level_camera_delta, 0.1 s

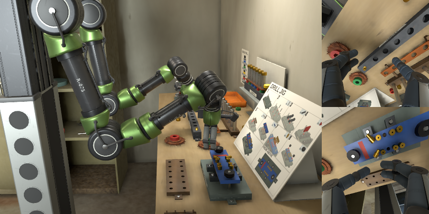R 152 423 920, -2 100 1, -27 0 -96, 21, tips 0 -19 129, 12 18 130, -12 18 130. L 117 430 1339, 0 100 0, 75 0 66, 78, tips 0 48 146, 12 -47 147, -12 -47 147. Base. Camera 531, -1 29 96, 100 4 0

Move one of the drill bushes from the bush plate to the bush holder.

R506503498500547499501t500501499i500500500m500499499 L500500500500500500501t500500500m500500500 B500500500
